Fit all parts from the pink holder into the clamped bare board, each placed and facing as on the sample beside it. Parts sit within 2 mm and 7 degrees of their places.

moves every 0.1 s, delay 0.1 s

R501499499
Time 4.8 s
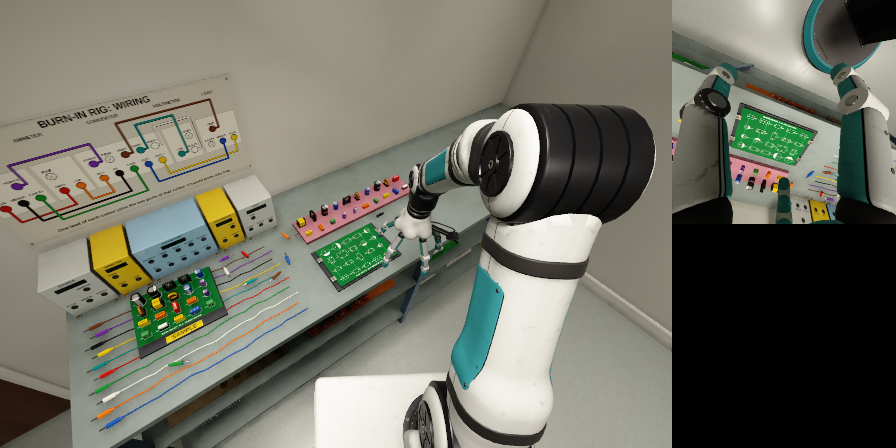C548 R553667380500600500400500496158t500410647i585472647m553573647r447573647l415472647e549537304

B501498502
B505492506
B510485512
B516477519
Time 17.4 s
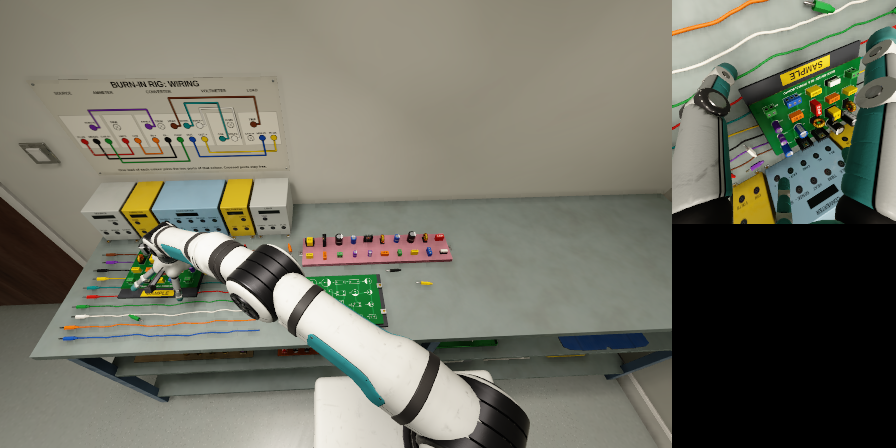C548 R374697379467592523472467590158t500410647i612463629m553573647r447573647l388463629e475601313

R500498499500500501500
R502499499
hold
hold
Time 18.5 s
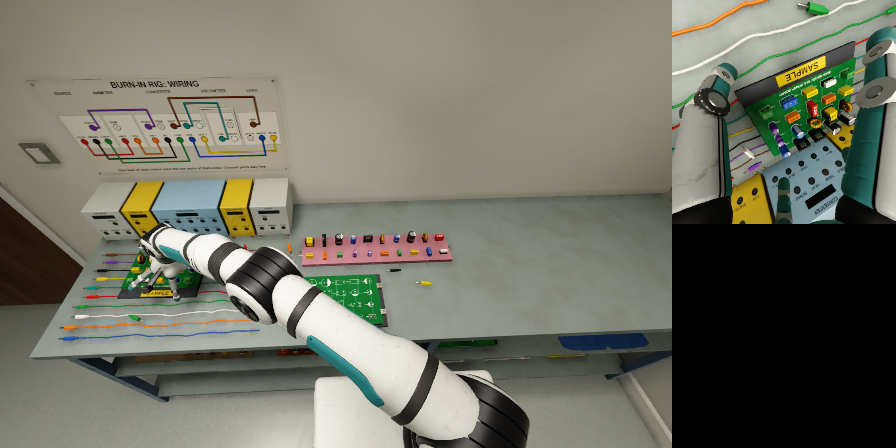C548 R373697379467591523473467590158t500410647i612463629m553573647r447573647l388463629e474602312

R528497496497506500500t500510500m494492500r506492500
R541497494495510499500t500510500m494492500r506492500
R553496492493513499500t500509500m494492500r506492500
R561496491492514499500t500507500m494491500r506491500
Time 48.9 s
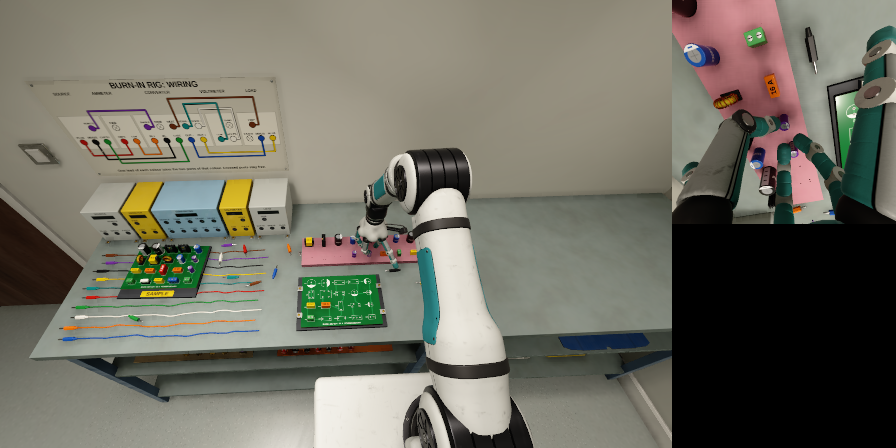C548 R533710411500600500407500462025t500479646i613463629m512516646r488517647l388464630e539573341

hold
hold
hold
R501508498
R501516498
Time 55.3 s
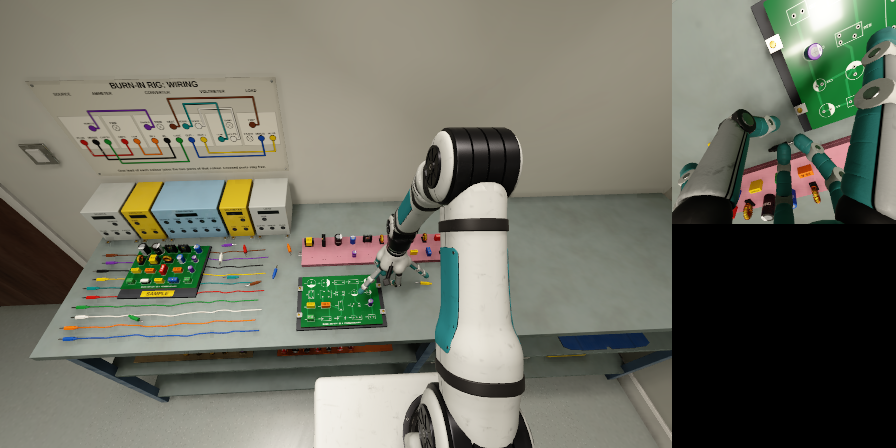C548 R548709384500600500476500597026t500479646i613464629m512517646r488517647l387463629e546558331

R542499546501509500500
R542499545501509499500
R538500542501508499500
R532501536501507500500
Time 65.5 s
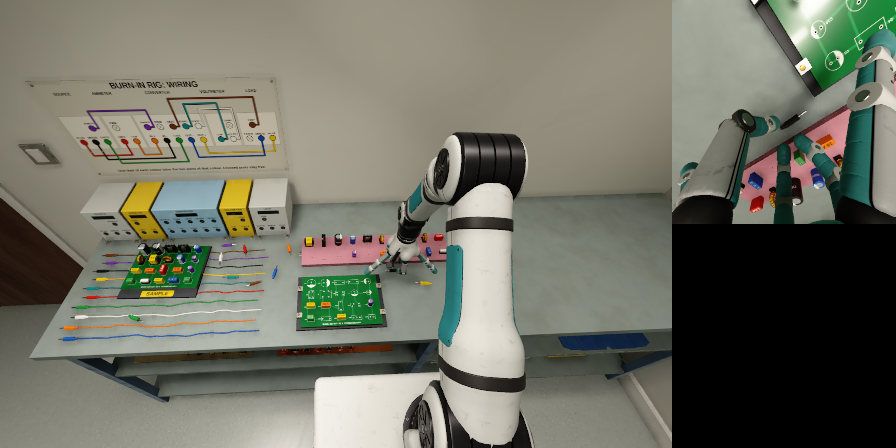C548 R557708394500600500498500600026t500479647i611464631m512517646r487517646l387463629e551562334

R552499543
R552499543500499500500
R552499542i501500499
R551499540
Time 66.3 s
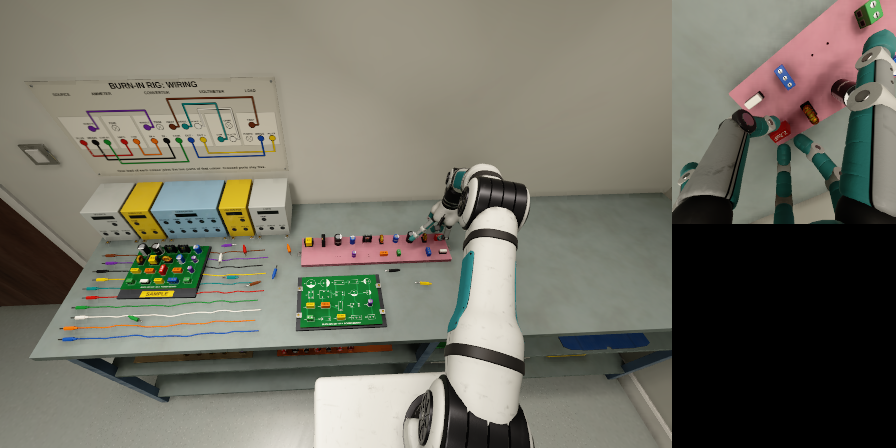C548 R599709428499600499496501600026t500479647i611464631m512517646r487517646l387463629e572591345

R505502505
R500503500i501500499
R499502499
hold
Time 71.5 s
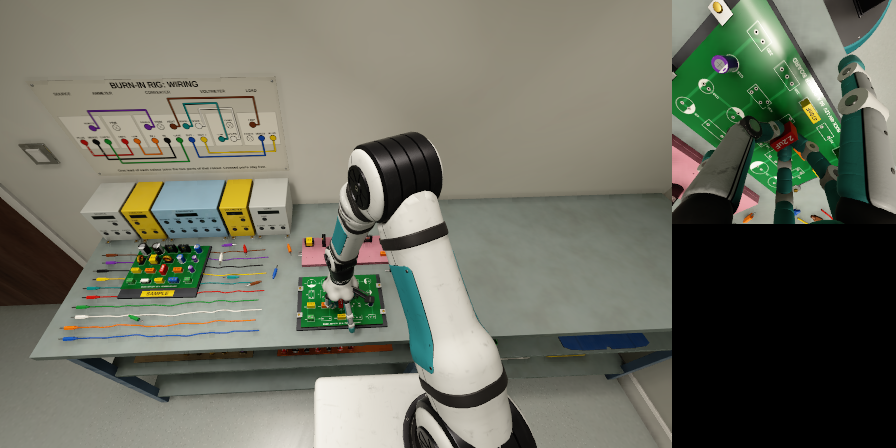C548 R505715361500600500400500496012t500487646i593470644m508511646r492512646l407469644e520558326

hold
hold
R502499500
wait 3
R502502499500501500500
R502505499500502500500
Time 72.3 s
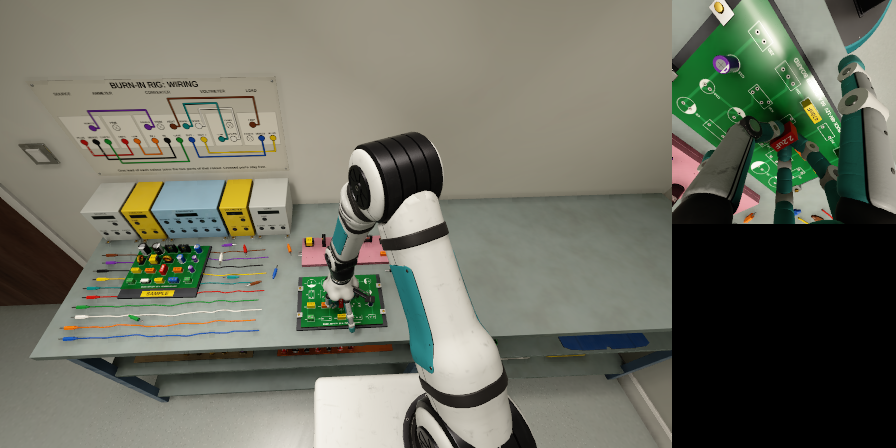C548 R505715362500600500400500496012t500487646i593470644m508511646r492512646l407469644e520558326

R502506500500502500500
R501505500t500511494r503490495
R501504499
R501504498
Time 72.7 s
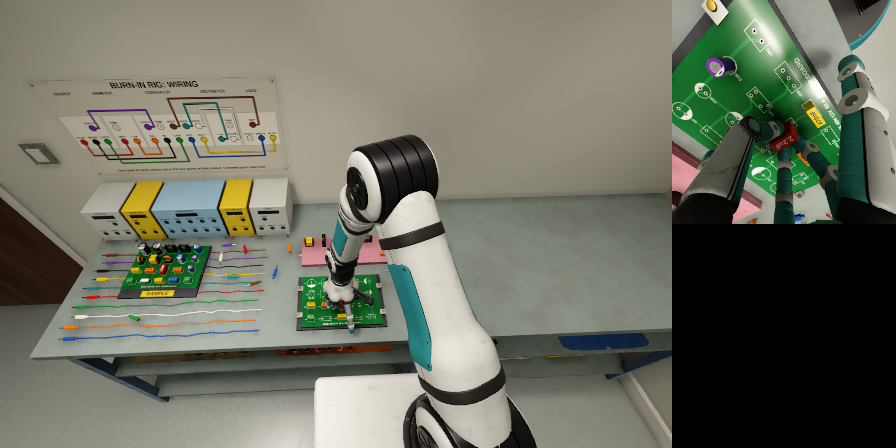C548 R505717362500600500400500498011t500487646i593470644m508511646r492512646l407469644e520560328

hold
hold
R501502498
R501500497
R501500497
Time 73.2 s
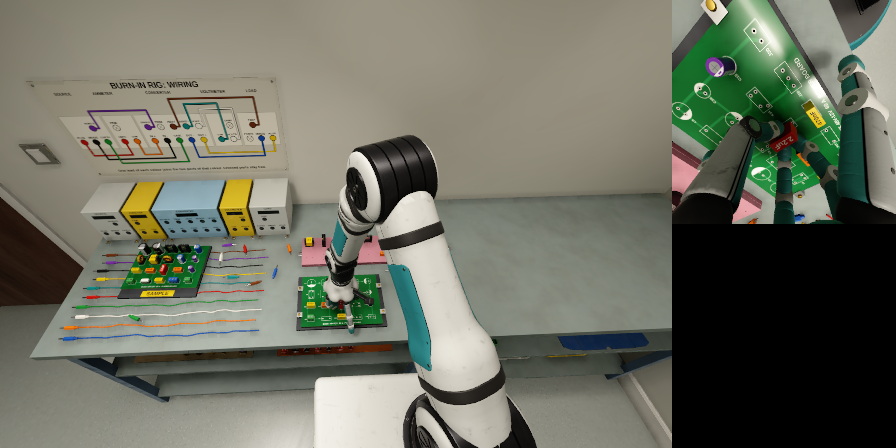C548 R505718362500600500400500498011t500486646i593470644m508511646r492511646l407469644e520560328

Rm498490495
hold
R502498499
hold
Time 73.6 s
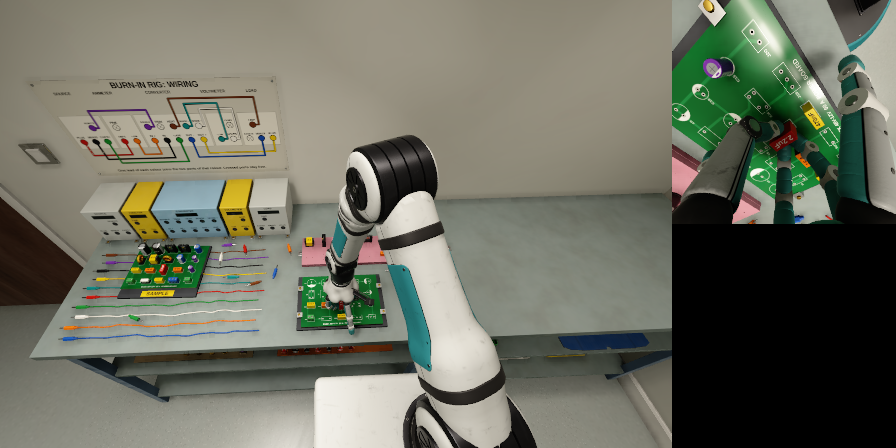C548 R505718361500600500400500498011t500486647i593470644m508511646r492511646l407469644e520560327

R501499500
R500499500
R500499499
hold
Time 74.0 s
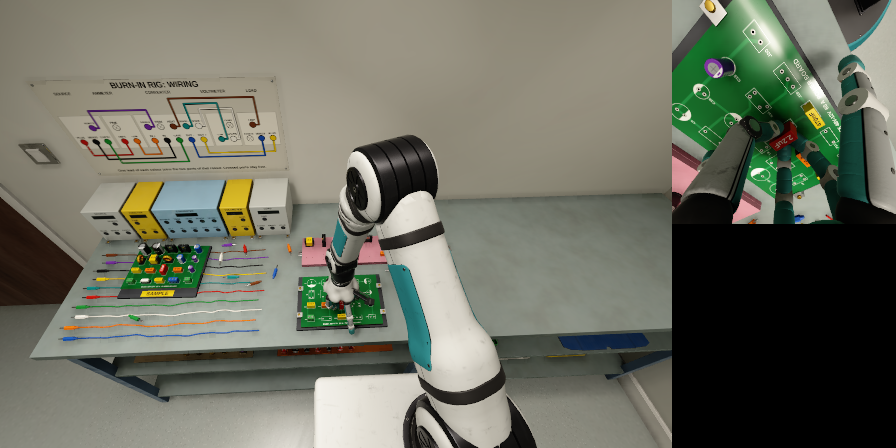C548 R505718362500600500400500498011t500486647i593470644m509511646r492511646l407469644e520560328

R501500499
R501502499
R501503499t500512493r502491495
hold
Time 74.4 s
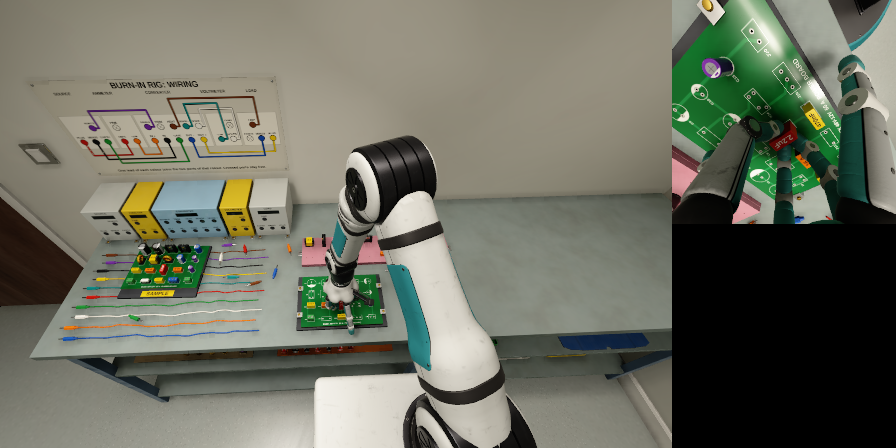C548 R505718362500600500400500498011t500486647i593470644m508511646r492511646l407469644e519560328

hold
Rt500509495m498493496r501493497
Rt500503498m499497499r501498499
Rt500499500m500501500r500501500
Rm501501500
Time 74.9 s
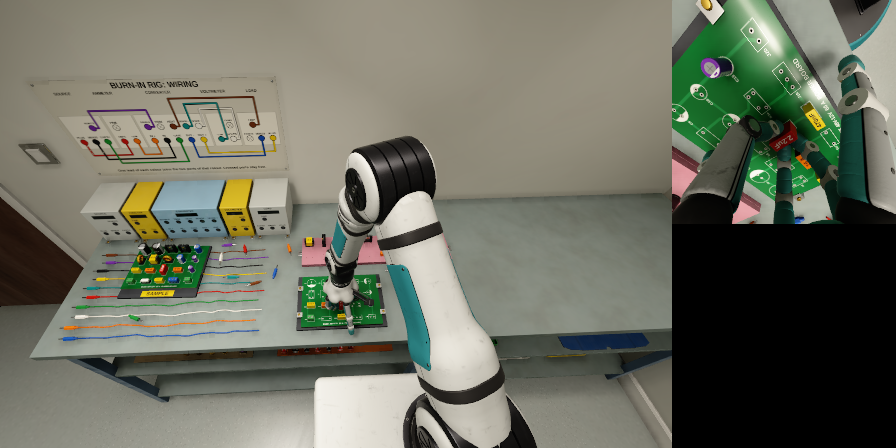C548 R505719362500600500400500498012t500485647i593470644m508511646r492512646l407469644e519561328

Rt500499500r499501500
Rm501501500
Rt500497500m503502500r497502500
Rt500493499i506498496m505506500r495505500l494498496
Ri511496493l489497493
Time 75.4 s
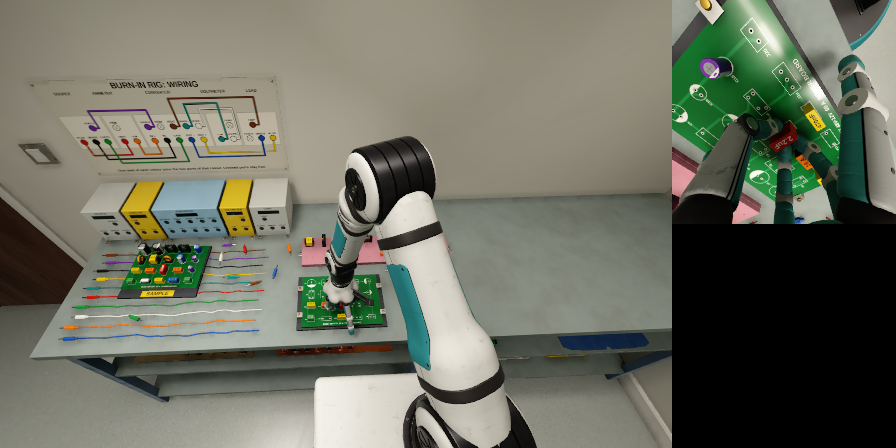C548 R505719361500600500400500498017t500483647i593470644m510513646r491513646l407469644e519561328

Rt500496500i514495490m502504501r497504501l488497492
R501498499i513496490m501502501l489497492
R501493499i509497492l491497493
R502486500i507498494l492497493
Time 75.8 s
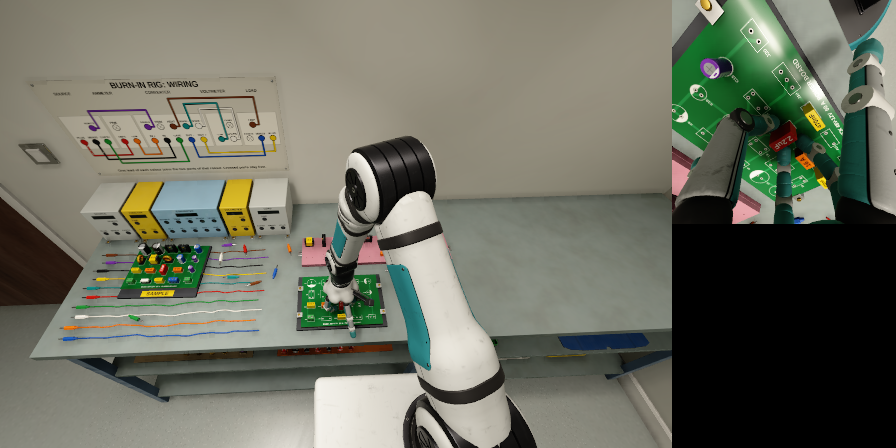C548 R505718361500600500400500498029t500477647i607465635m513518647r487518647l394466635e519561328

R505478503i506498494
R510475507i504499496
R522479517
R535486528
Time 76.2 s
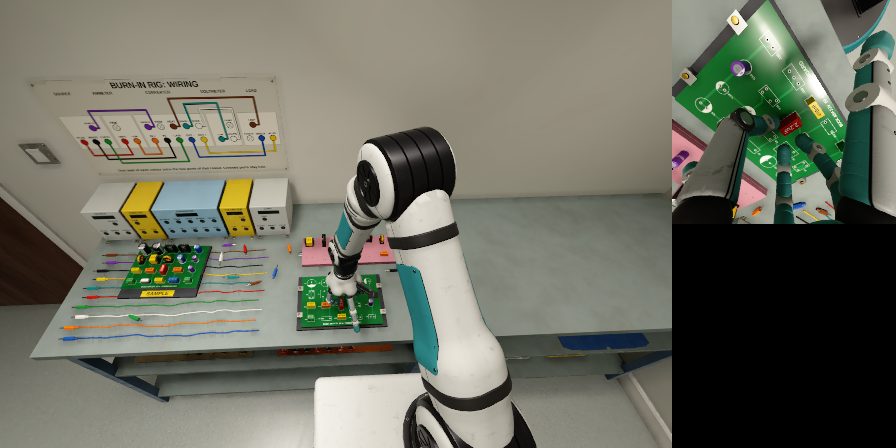C548 R510709366500600500400500498029t500477647i610464632m513518647r487518647l388464630e525554324

R545493536i502499498
R550498540
R552499541500499500500
R552499541i504499496
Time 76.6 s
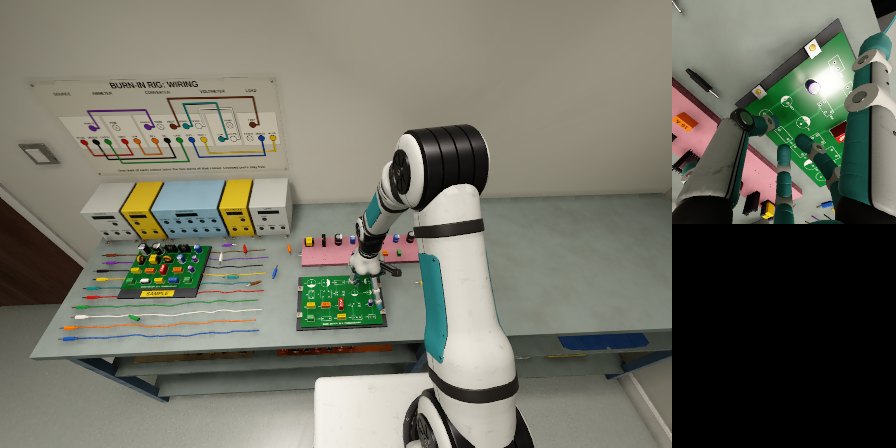C548 R528707380500600499400500498029t500477647i609464632m513518647r487518647l388464630e534556328

R551499541
R551499542
R551499542
R551499541501499500500
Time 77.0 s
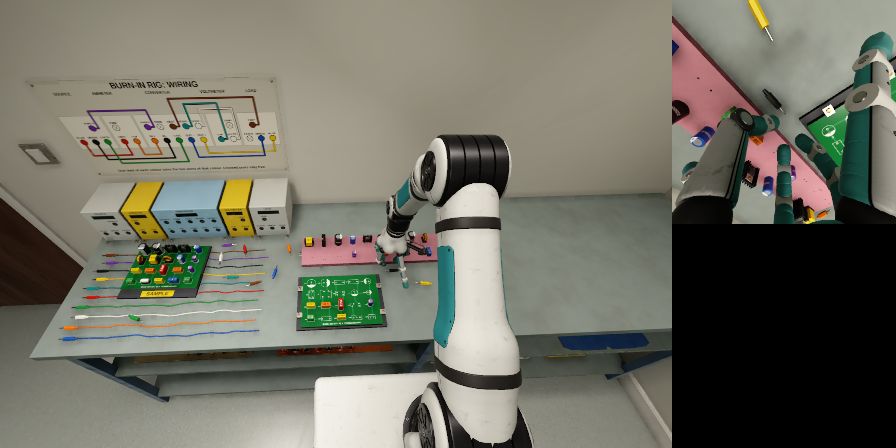C548 R550707399500600499400500497029t500477647i610464632m513518647r487518647l388464630e547563335

R551499541
R551499541
R550499541
R548499538
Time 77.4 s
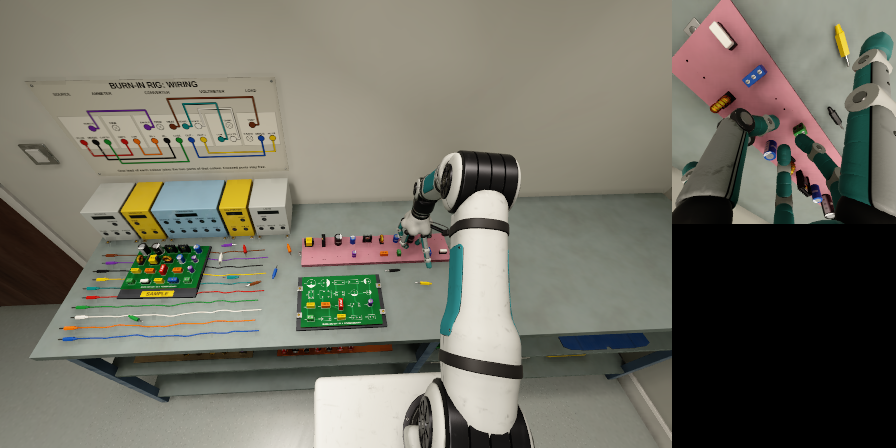C548 R572707417499600499400499496029t500477647i610464632m513518647r487518647l388464630e558575341

R538500531501500499500
R527500522
R514501511
R505503503
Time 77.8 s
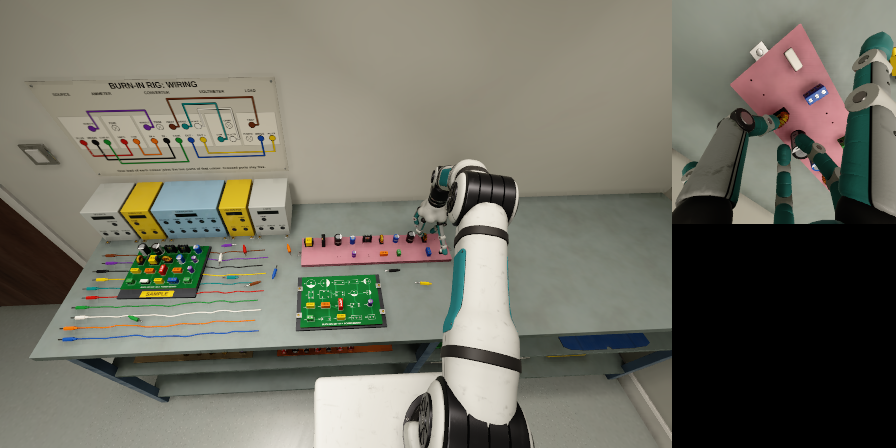C548 R587707429500600500400500496029t500477647i610464632m513518647r487518647l388464630e566589346

R500503500
hold
R499500499
hold
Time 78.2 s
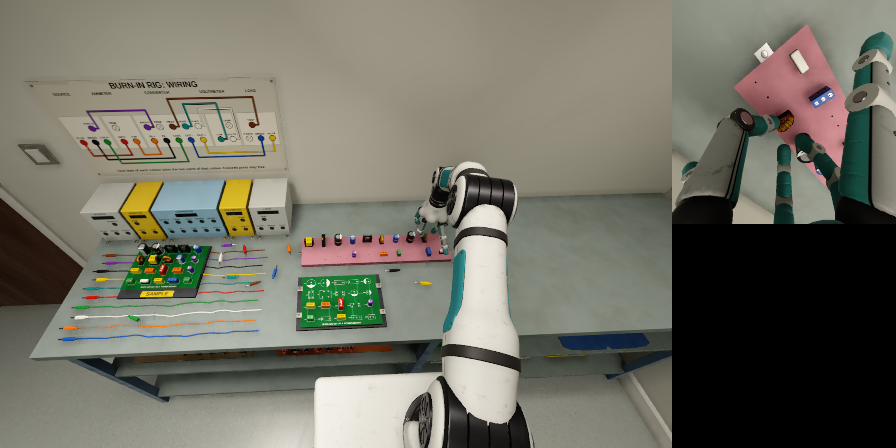C548 R588709430500600500400500496029t500477647i610464632m513518647r487518647l388464630e567591346

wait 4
R499499498
hold
hold
hold
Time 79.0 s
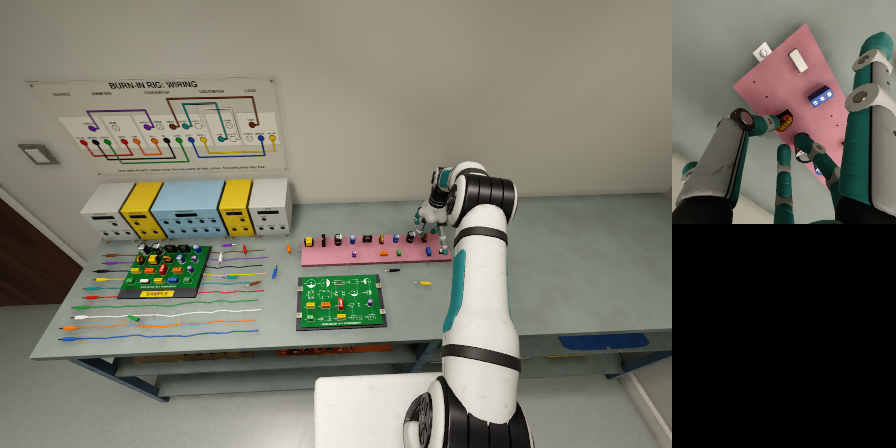C548 R587709430500600500400500496029t500477647i610464632m513518647r487518647l388464630e567591346

R500507499
R500515499
R500516499
R501511500t500502500i503499497m499499500r501498500
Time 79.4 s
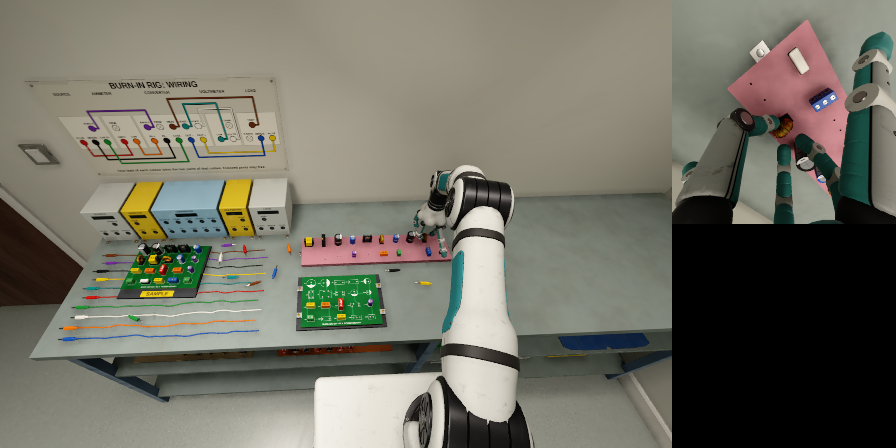C548 R587713430500600500400500496029t500477647i610464632m513518647r487518647l388464630e567593347

R500507499t500505500m497496500r503496500
R500504499t500505500
Rt500505500m497496500r503496500
Rt500505500m496496500r503496500
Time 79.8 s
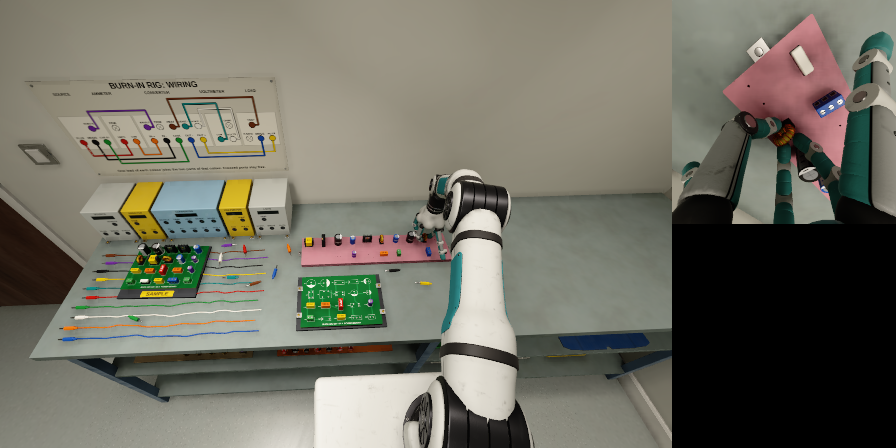C548 R587717430500600500400500496021t500482647i610464632m511515647r489515647l388464630e567596348

Rt500505500m497496500r503496500
R500498499t500505500m496495500r503495500
R500492499t500505500m497495500r504495500
R499484498t500503498m498497498r502497498
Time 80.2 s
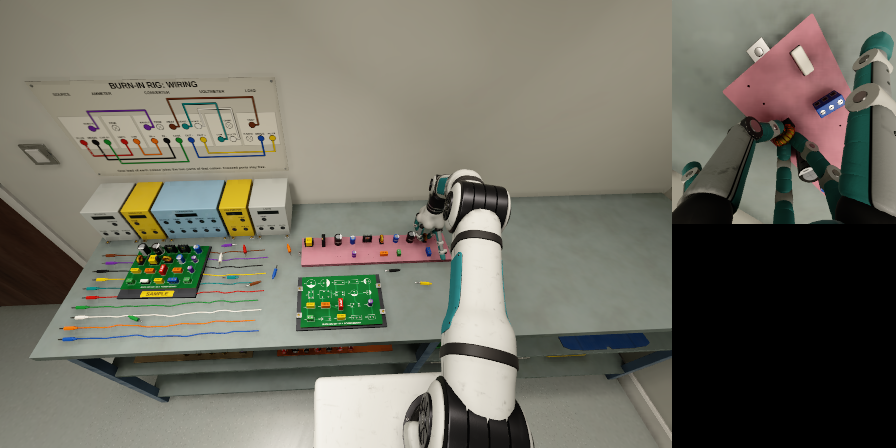C548 R587716430500600500400500496012t500486648i610464632m508512648r492512648l388464630e567596348

R496475496t500508495i501500499m496495495r504495495l501500501
R490470493t500512492i498501502m494492493r506492493l504501504
R475471486t500513492i495502505m494491494r506491494l507502506
R460476477i494502505l507503506
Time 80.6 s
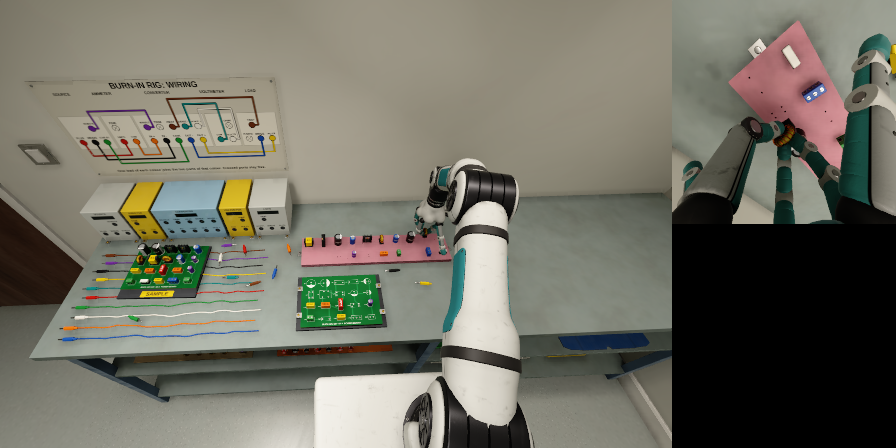C548 R584706428500600500400500496009t500487646i608465634m507511646r493511646l390464632e565588345

R449486471i494502505l506502505
R444495468i495501504l506502505
R442499467l506502504
R443499468m495491494l504501502
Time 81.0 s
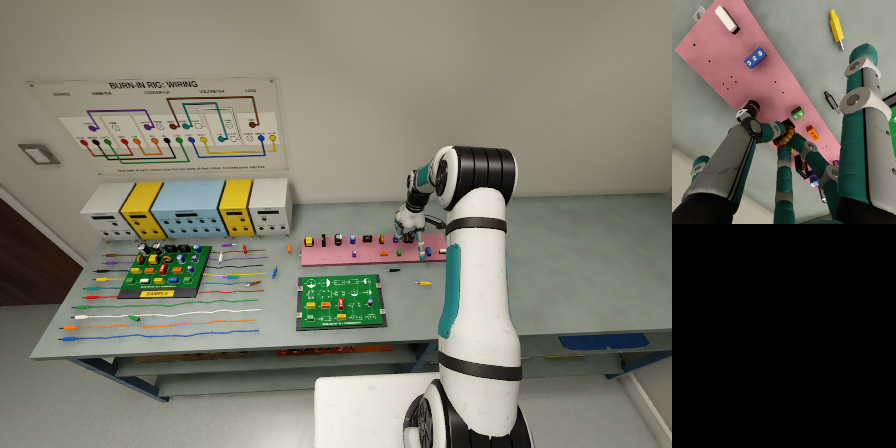C548 R561701416500600501400500496009t500488646i602467639m507511646r493511647l398467638e555571340

R443499468
R443499467r505490494l504501502
R443499467l507502504
R443499467
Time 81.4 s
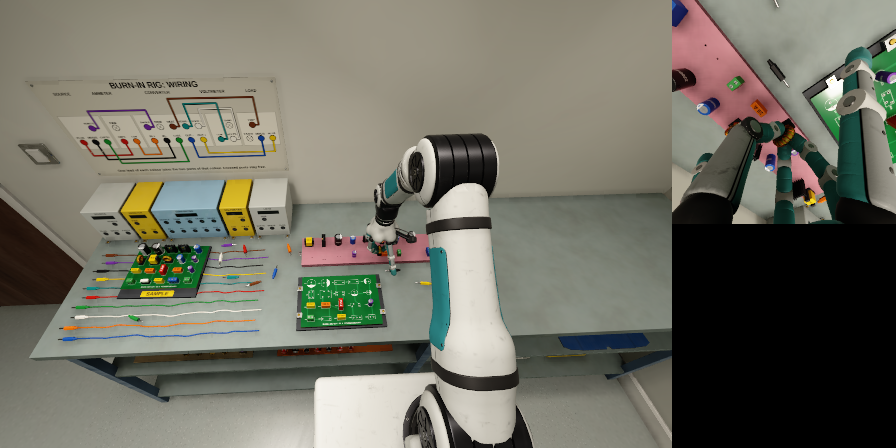C548 R536701402501600500400501496009t500488646i600467640m507511646r493510646l402468641e543562335

R443499467m496491495l506502503
R443499467
R443499468
R443499468i500501500r504490494l502501501
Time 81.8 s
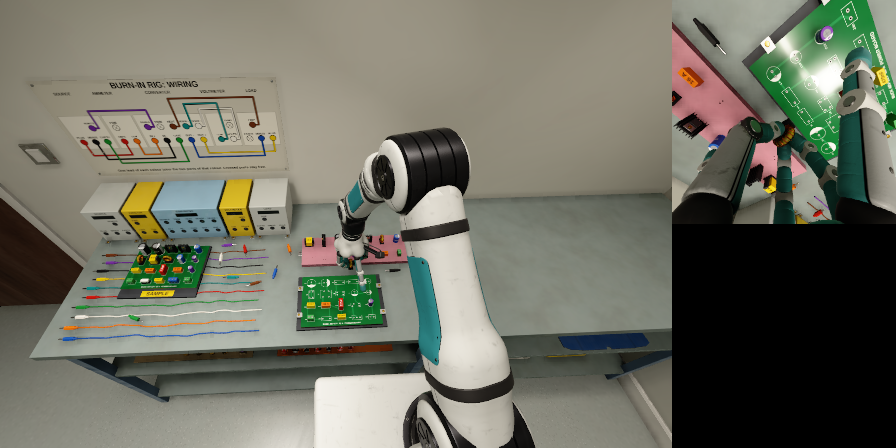C548 R510701388501600500400501496009t500488646i600467640m507511646r493510646l409470644e529558329

R444502468
R447505469
R458511475
R471517483
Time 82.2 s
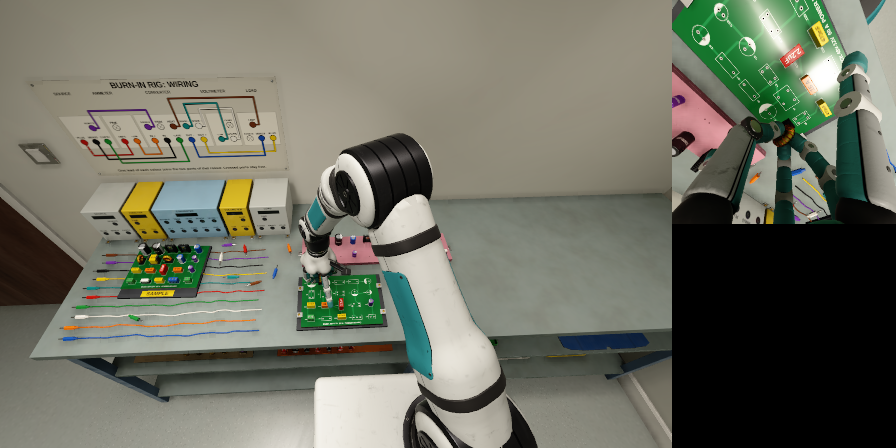C548 R486703375501600500400501496009t500487646i597469642m507510646r493510646l411471645e516557323

R485520491
R495518497
R501513499
R502508499
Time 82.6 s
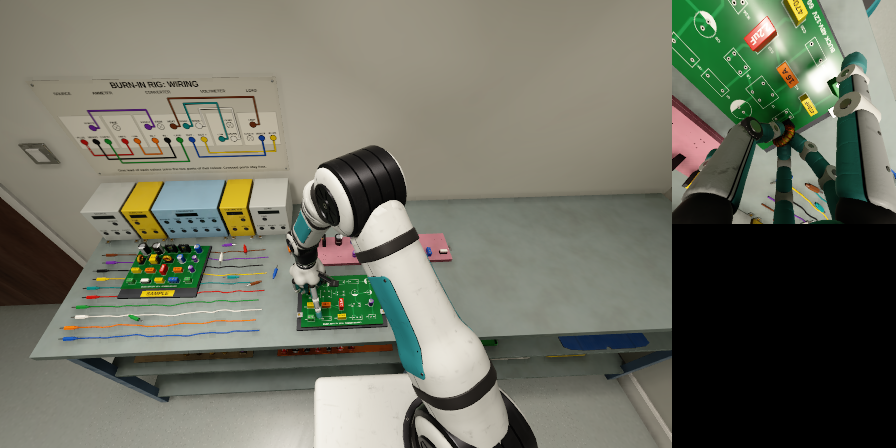C548 R480711371500600500400500496009t500487646i597469642m507510646r493510646l411471645e510562324

R501503499
hold
hold
Ri503498498m497490495
hold
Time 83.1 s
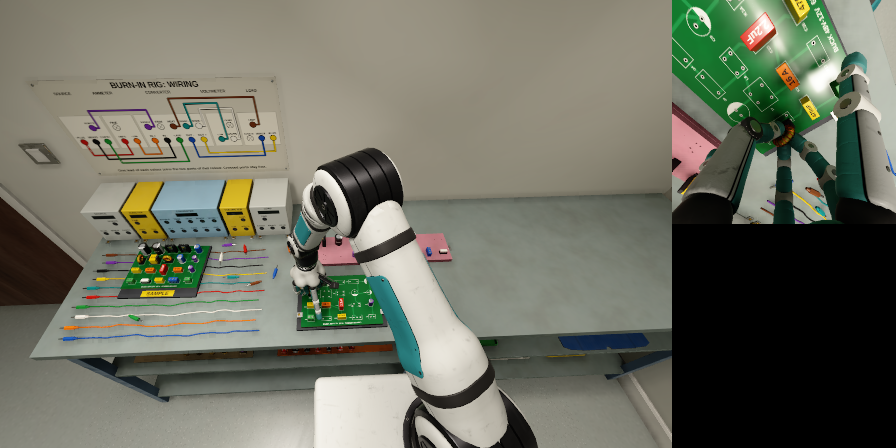C548 R480713371500600500400500496009t500487646i597469642m507510646r493510646l411471645e509564325

hold
R502499499
hold
hold
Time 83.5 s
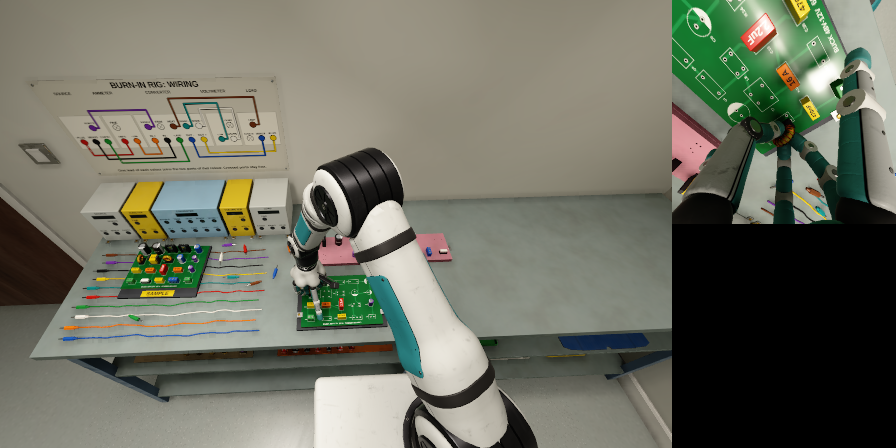C548 R480713371500600500400500496009t500487646i599468640m507510646r493510646l411471645e509564325

hold
R501502500
R501505500
R501505500r503490495
R501504499
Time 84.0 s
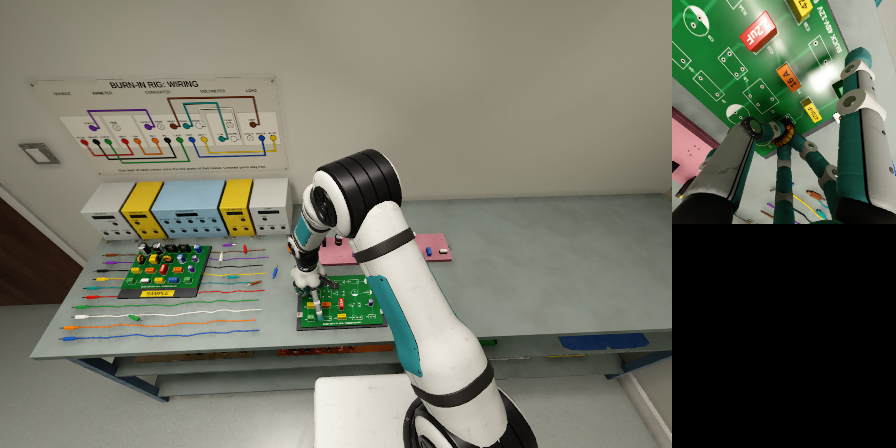C548 R480715372500600500400500496009t500487646i599468640m507510646r493510646l411471645e509565326

R501504499
R501504499
hold
hold
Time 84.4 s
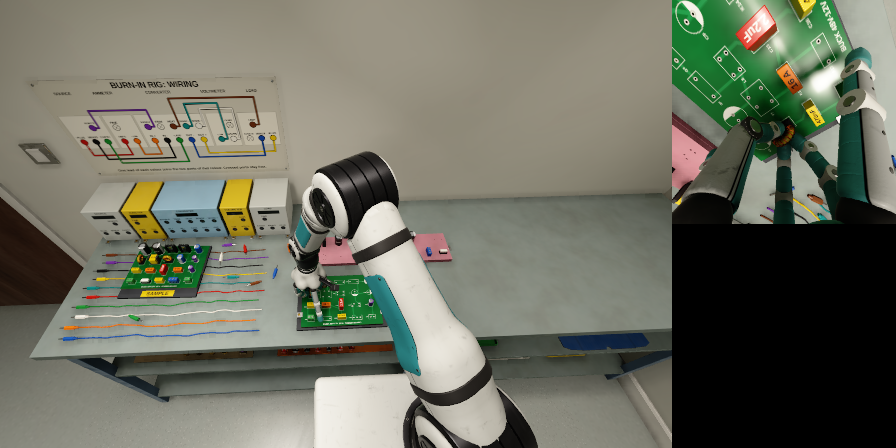C548 R480717372500600500400500496009t500487646i599468640m507510646r493510646l411471645e508566327

Rt500509495m498493496r502492496
Rt500503499m499498499r501497499
Rt500499500m500501500r500501500
hold
Rm501501500r499501500
Rt500499500
Rt500497500m502502500r498502500
Rt500493499i504499497m505506499r495506499l492497496
Rt500492500i506498496m505506500r494507500l485495491
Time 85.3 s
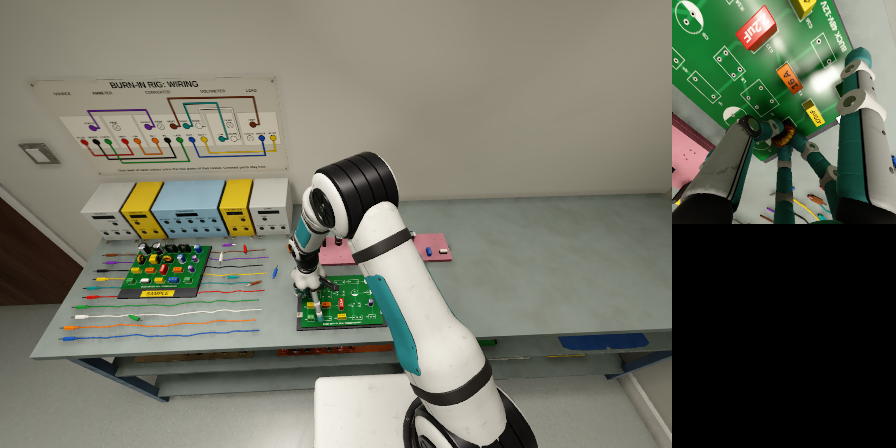C548 R480717372500600500400500496014t500484647i599468640m508512647r492512647l411471645e508566327

Rt500495500i511497491r496505500l485495491
Ri509497493l487496491
Ri508497493l489497492
R501498499i505498495l492498493
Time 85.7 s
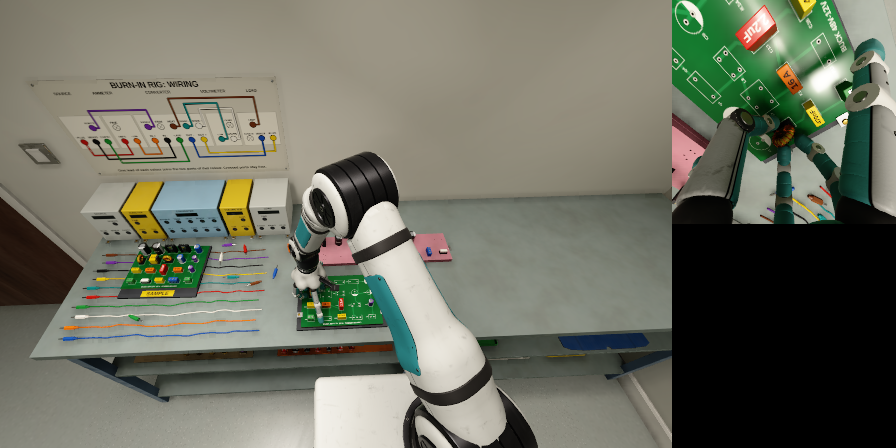C548 R480717372500600500400500496028t500478647i608465634m513518646r487518646l396466636e508566327

R501492499
R501486499l497499497
R502479499i504499496
R503475502500502500500i504499496
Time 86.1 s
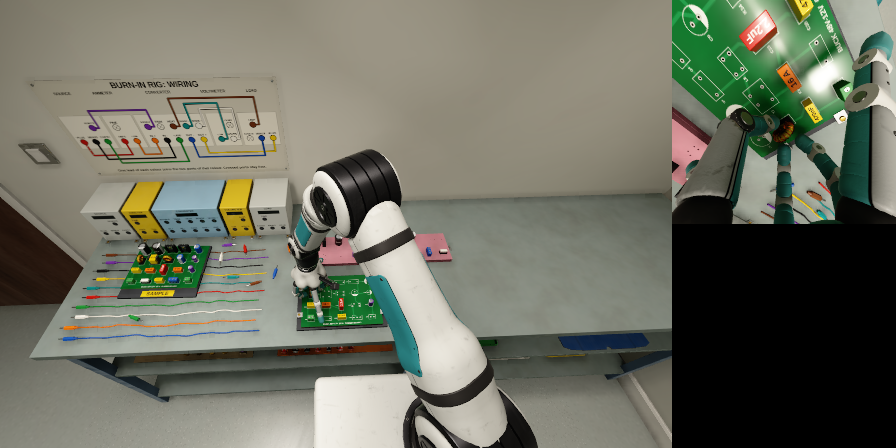C548 R481714371500600500400500496029t500477647i610464632m513518647r487518647l391465632e509564326

R510479510500508500500
R519487519500516500500
R530494531500525500500
R539497541500533500500
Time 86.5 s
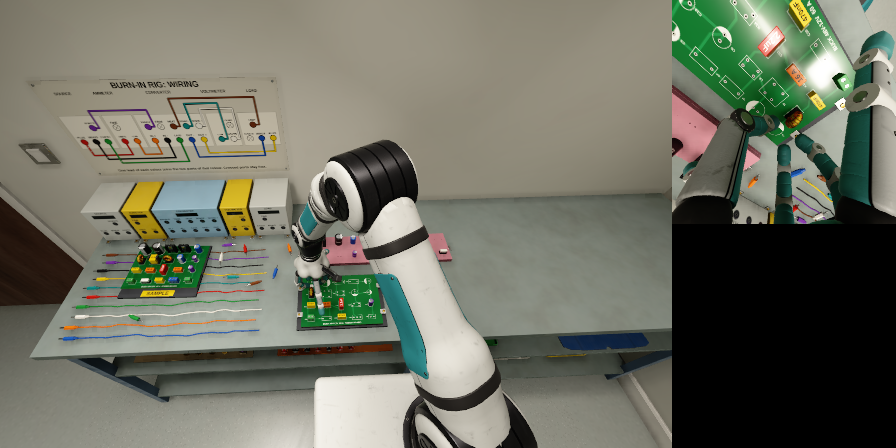C548 R485706376500600500400500509029t500477647i610464632m513518647r487518647l389464631e514560325

R544499545500537500500
R544499546500538500500
R544499547501538500500
R544499547501538500500
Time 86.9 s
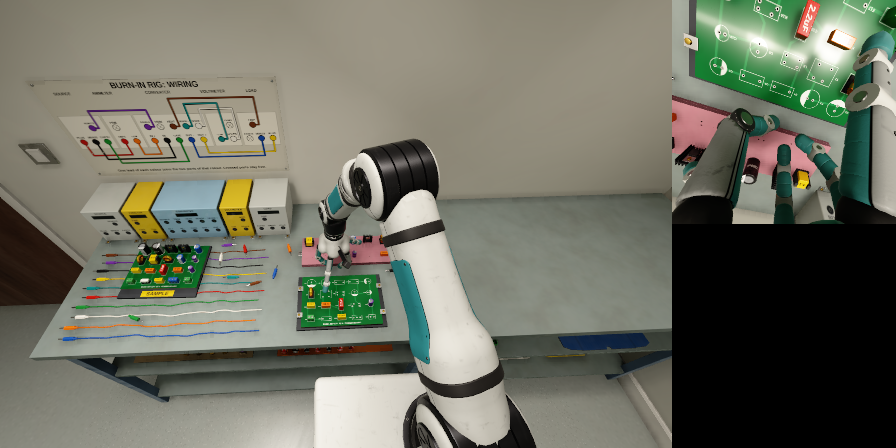C548 R502705395500600499419500559029t500477647i610464632m513518647r487518647l389464631e524565333

R544499547500538500500
R544499546500537500500
R541500542501534499500
R535501536501529499500
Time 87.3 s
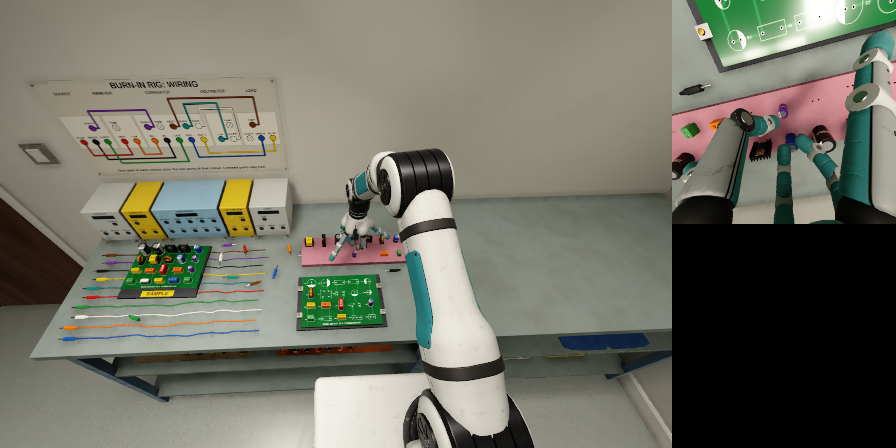C548 R521705416499600499464500593029t500477647i610464632m513518647r487518647l389464631e534574341

R523502523501520500500
R512503511501511500500
R505502504
R502501500
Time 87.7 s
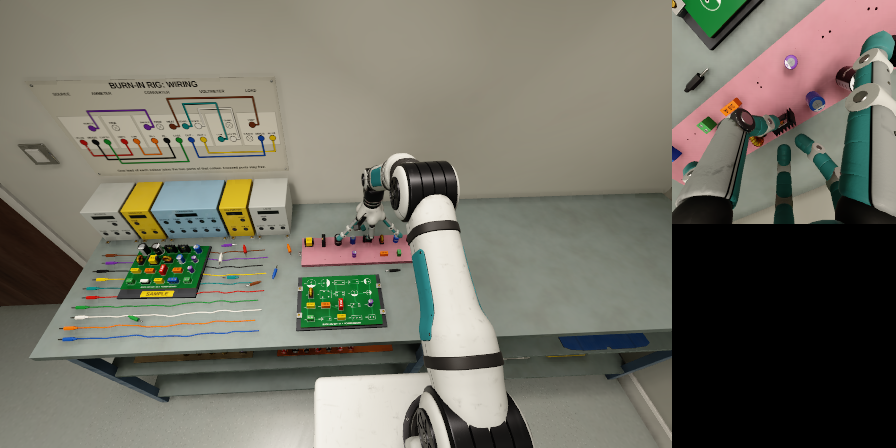C548 R531707427500600500496500600029t500477647i610464632m513518647r487518647l389464631e539583345

hold
R500500499500500500500
hold
hold
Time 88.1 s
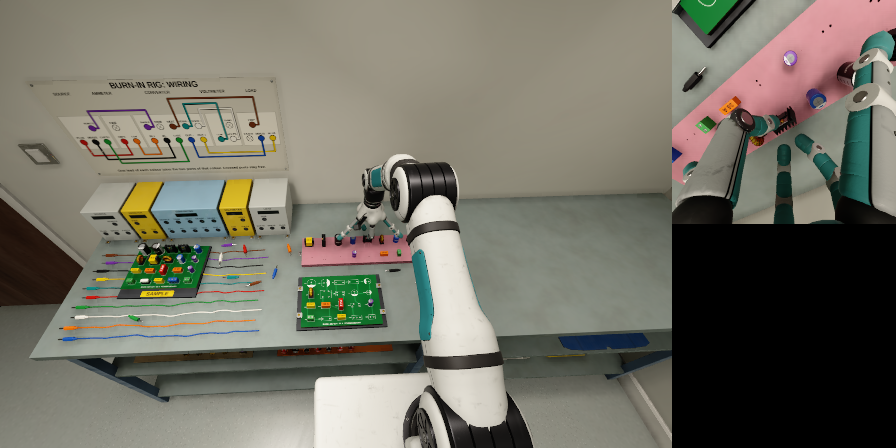C548 R532707428500600500496500600029t500477647i610464632m513518647r487518647l389464631e539583346

R501507499
R501515499
R501516499
R501512499t500502500i503499497m499499500r501499500
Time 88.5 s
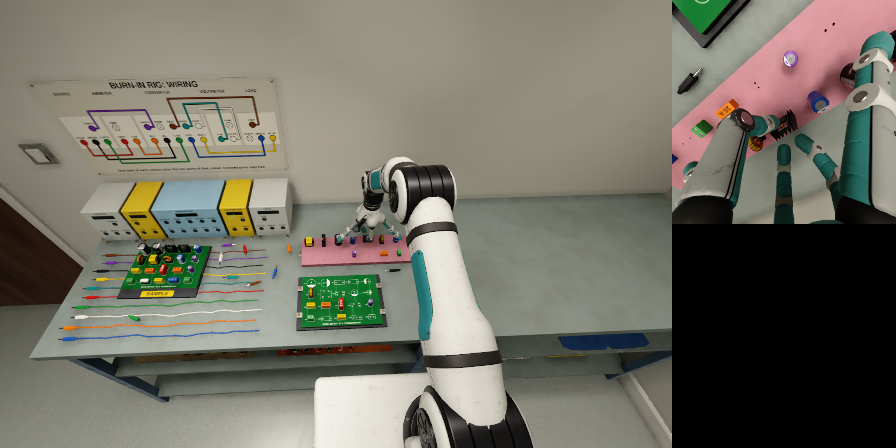C548 R532711428500600500496500600029t500477647i610464632m513518647r487518647l389464631e539586347

R501508499t500505500m497496500r503496500
R501504499t500505500
R501501499t500505500m497496500r503496500
Rt500505500m497496500r503496500
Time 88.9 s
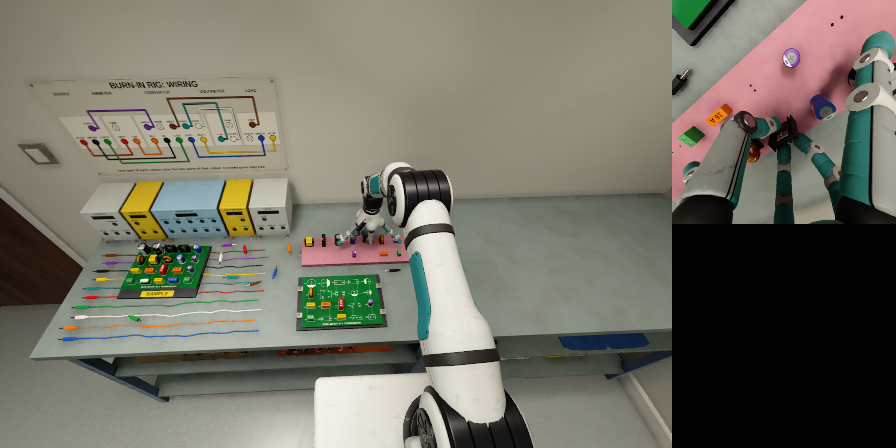C548 R532715428500600500496500600022t500481647i610464631m511516647r489516647l389464631e539589348

Rt500505500i502499498m497496500r503496500l499499498
R501498499t500505500m497496500r503496500
R501494499t500502499m499499499r501499499
R501488498t500506496i501500499m497496497r503496497l498500498
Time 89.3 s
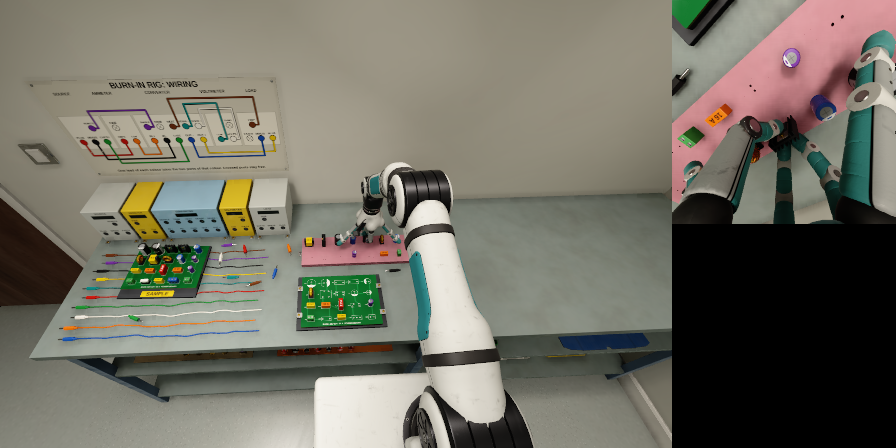C548 R532715428500600500496500600014t500485648i611464631m509513648r491513647l390464632e539589348

R499482495t500510493i498501502m495492494r505492494l500501500
R497481488t500513493i495502505m494490494r506490494l503501503
R492486474t500512493i493502506l505501504
R487492459i493502506m496491495r503491495l505501504
